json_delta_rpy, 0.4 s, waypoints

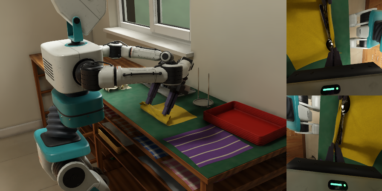R 434 -142 46, -48 -1 -88, 88 1 -48, 6. L 434 30 47, -48 0 -88, -88 -1 48, 2. Base. Camera -341 -1401 702, 43 83 -35, 88 -48 -5

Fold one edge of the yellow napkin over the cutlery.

{"right": {"position": {"x": 14.7, "y": 0.4, "z": -5.0}, "rotation": {"roll": -0.2, "pitch": 4.8, "yaw": -0.1}, "grip": 0.04}, "left": {"position": {"x": 14.8, "y": 0.9, "z": -4.7}, "rotation": {"roll": 0.0, "pitch": 4.7, "yaw": 0.0}, "grip": 0.00}}
